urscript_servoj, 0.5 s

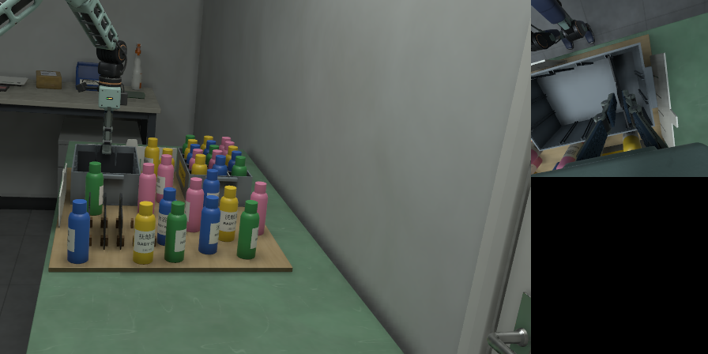R joints -19 44 33 94 -28 51 61, 425 355 116, -1 1 -100, -2 100 1, 16. Torso joints 407. Base. Camera 425 -1547 609, 24 93 -28, 97 -22 11
servoj([-0.3253, 0.7593, 0.5688, 1.6430, -0.4841, 0.8878, 1.0589])
rq_move(225)
set_torso([0.407])
set_base([0.000, 0.000, 0.0000])

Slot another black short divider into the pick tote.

servoj([-0.3194, 0.7382, 0.5777, 1.6391, -0.4708, 0.9101, 1.0505])
set_base([0.000, 0.000, 0.0001])
